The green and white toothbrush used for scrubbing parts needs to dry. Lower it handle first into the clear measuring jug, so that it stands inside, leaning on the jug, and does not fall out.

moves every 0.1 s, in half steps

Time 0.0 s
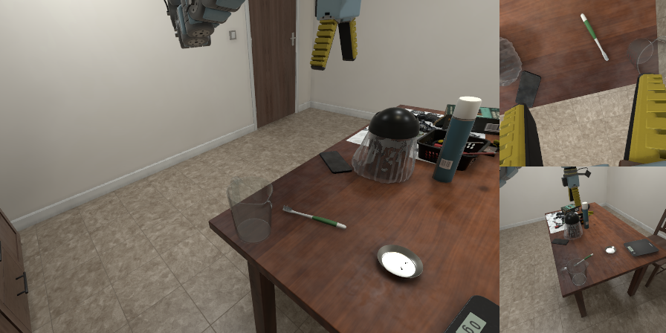C530 R545523400500600500425500434092e504466438

R500500500500500500468
R497520498501498498500
R489552491501494498500
R478584487502492497500
R471606486503490495500
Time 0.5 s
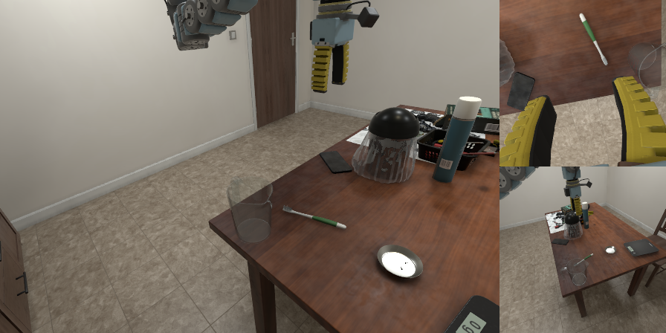C530 R541537397501600501429502430060e501477436

R467618490500490496500
R468622495500490496500
R468622500499488497500e459588504
R465618500497488498500e457574510
R464618507496488500500e460568514
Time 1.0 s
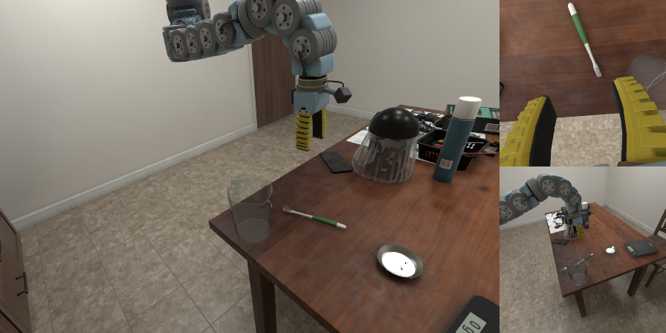C530 R532570396502600501437503423060e491502435

R465620512496488500500e464560518
R467618513493488500500e467548518
R465618517494488503500
R467604520494490503500
R474584517494492503500
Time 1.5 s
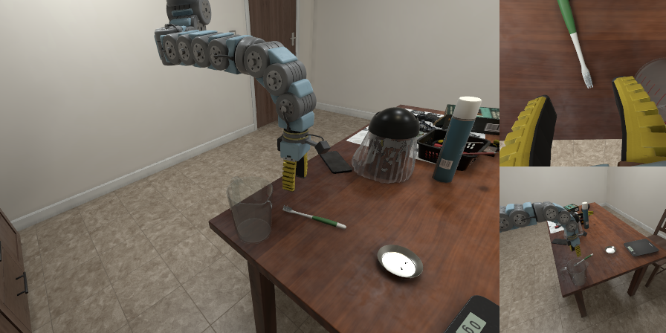C530 R524600400499600498445498417060e484516438

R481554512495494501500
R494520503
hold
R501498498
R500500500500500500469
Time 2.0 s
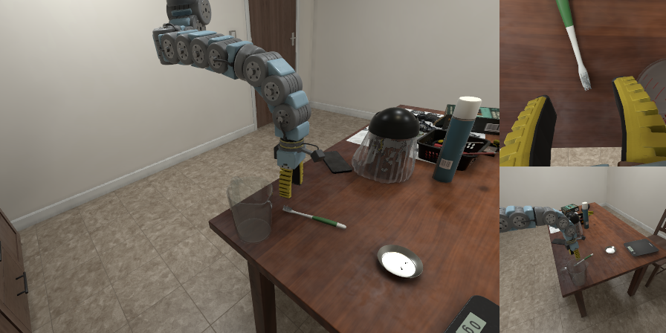C530 R521607402499600496447496415060e483518440

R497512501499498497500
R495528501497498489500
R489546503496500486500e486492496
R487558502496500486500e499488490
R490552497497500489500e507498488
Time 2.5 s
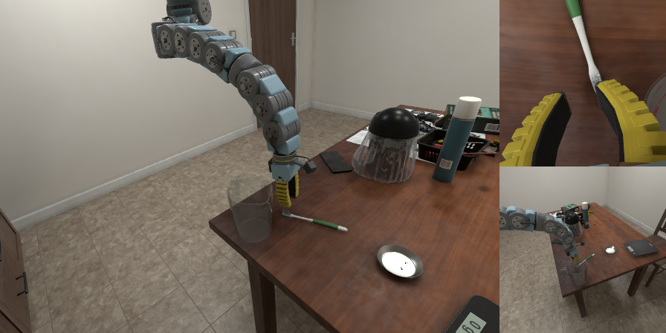C530 R519618402508599494448499415030e481519438

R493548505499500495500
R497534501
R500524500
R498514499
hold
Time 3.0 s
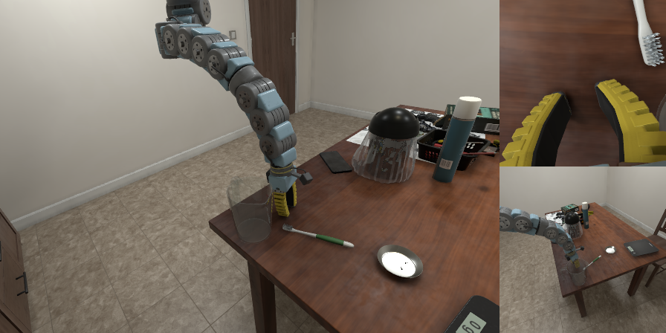C530 R519625402510599493448499415030e483522437

hold
hold
R501498498
R507476483499500506500
R513456466498500515500
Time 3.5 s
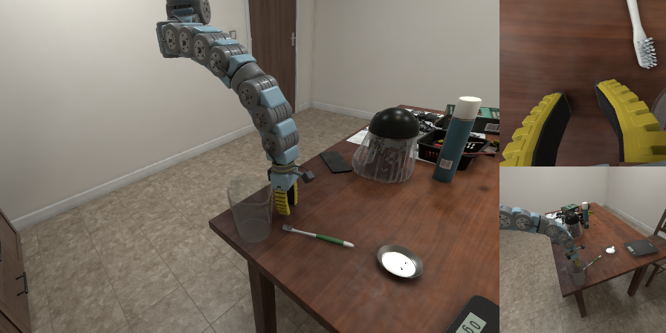C530 R519622400506600493448497415030e484521437

R514452448496500523500
R505464440497498526500
R494486443499498522500
R486506448497500517500
R484526460496502511500
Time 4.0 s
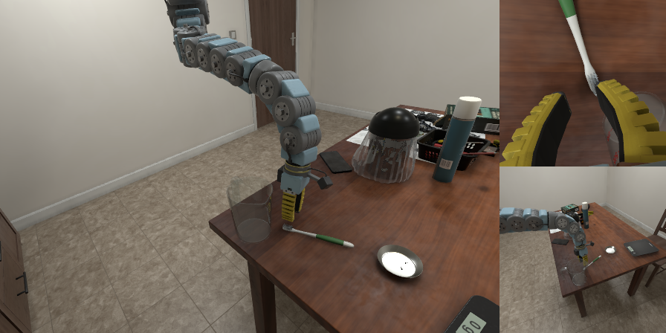C530 R519617385488599491450486415030e495526432

R483542474
R484542484498500503500
R489530491
R496516495
hold
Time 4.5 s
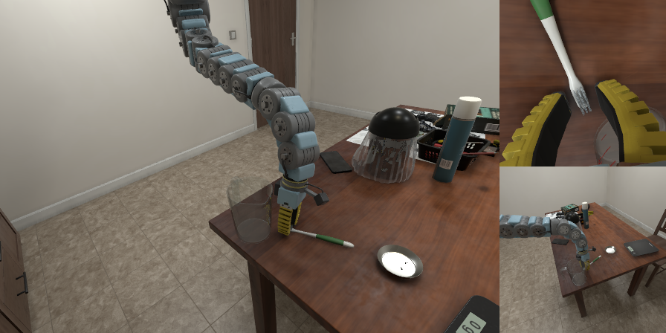C530 R516625383486599491450485415030e498538433

hold
hold
R499500497500500500475
hold
hold
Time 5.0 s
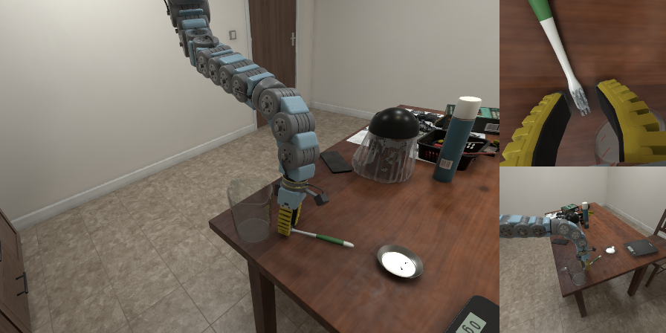C530 R516625382486599491450485415030e498538433

hold
hold
hold
hold
hold
hold
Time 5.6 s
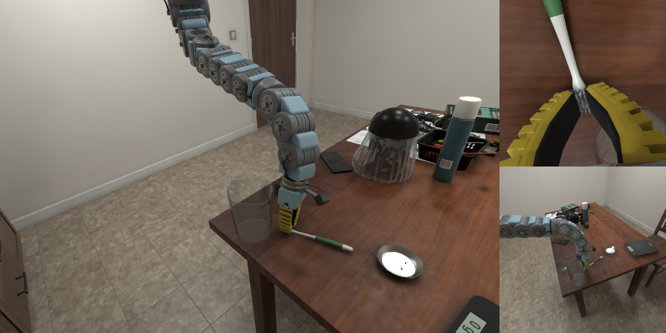C530 R516625382486599491450485415008e498538433

hold
R504472500501496503500
R510440503504492509500
R511410502506488513500
R511390504509486517500
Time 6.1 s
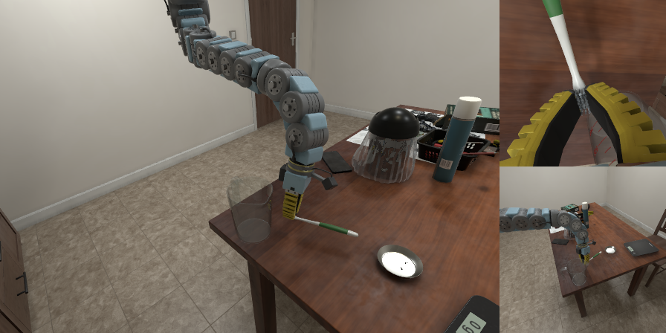C530 R518613383481598491456484412008e501527432

R499384506510484522500
R494382510511484525500
R481384510511482529500
R471388511513482533500e554442515
R459394511516480537500e555458521
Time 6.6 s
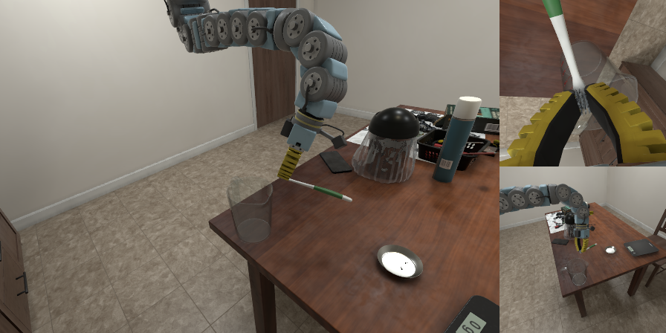C530 R513579384457590495478484404008e512504433

R446396513515478541500e540468523
R425406505515476546500
R415414499515476546500
R405426493514478547500
R403436488512478546500
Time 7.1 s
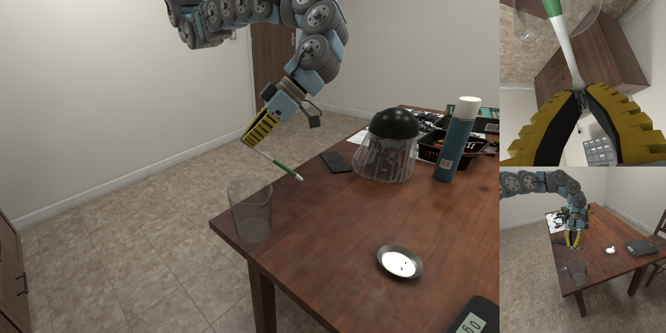C530 R494558385429570493503492400008e516490436

R412450484511480541500
R428464481508484535500
R458478489504492521500
hold
R498498499
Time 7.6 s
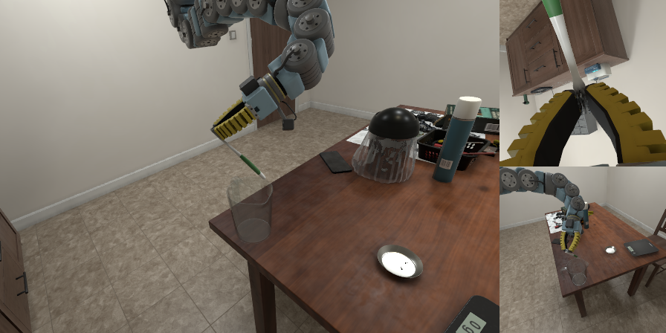C530 R478549382416552487515500401008e513488436

hold
hold
hold
R500522496499492509500
R498548492496484519500
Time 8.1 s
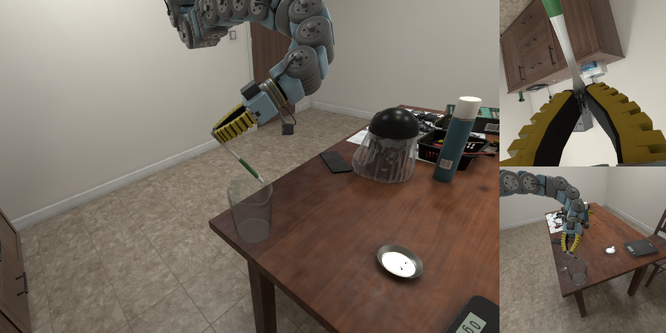C530 R478553380414548483519501402008e514491436

R499574495495484520500
R501590494496484519500
R505596496495486516500
R504596500496490511500e511608518
R503584499497492505500e508592514
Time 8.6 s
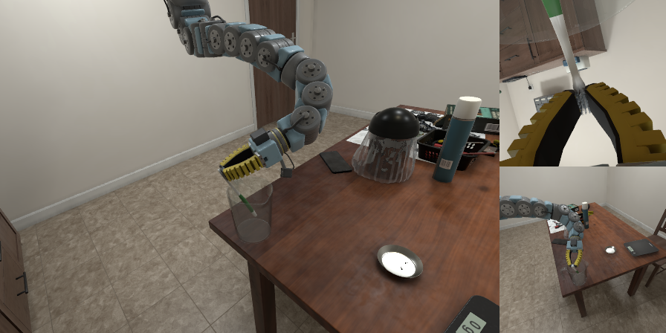C530 R479575380410534473529501404008e516521440

R505566499499494502500
R502546497497496501500
R502534501
R501514498
R500502496500498500500
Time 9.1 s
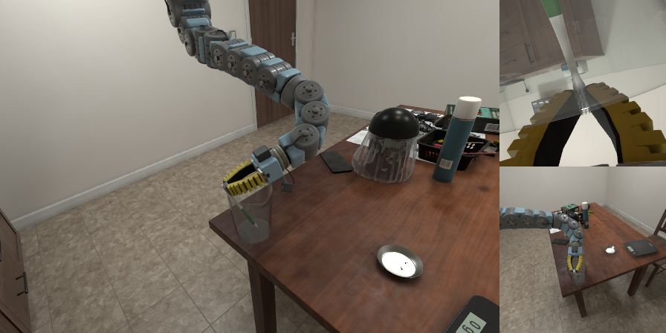C530 R479586380410533470531500405008e516537443

hold
hold
R500500500500500500536
hold
hold
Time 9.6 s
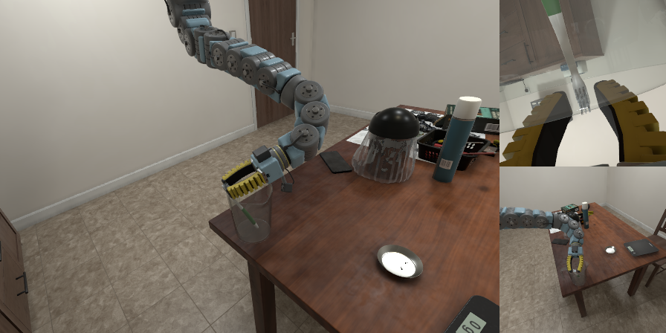C530 R479586380410533470532501405038e516536443

hold
R503498499
R516484505
R529466510e531452506
R536448509
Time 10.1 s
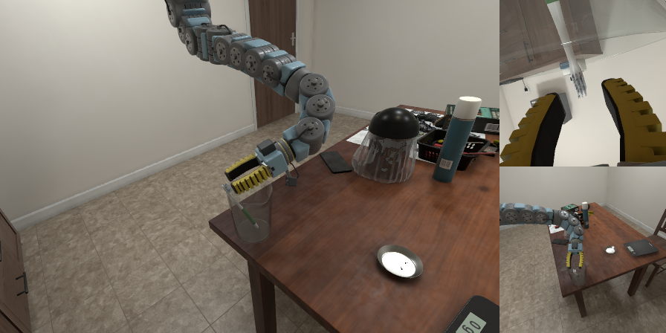C530 R484581381411533470532500405043e519532444

R539438513
R528430512
R524428510
R519432507
R513442505501502498500
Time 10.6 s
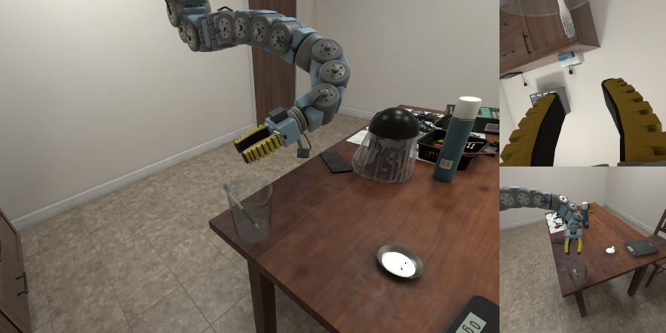C530 R490564383411533470532500405043e526511445

R508466502
hold
hold
hold
R500498500
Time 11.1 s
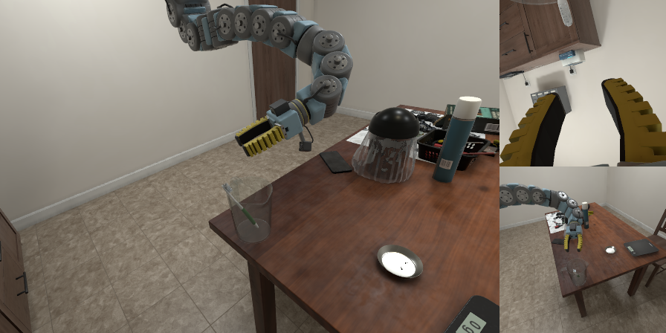C530 R491560383411534470532500405043e526507445

hold
hold
hold
hold
hold
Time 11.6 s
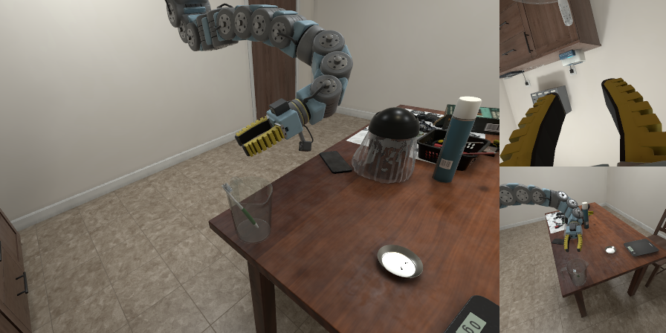C530 R491560383411534470531500405043e526507445

done
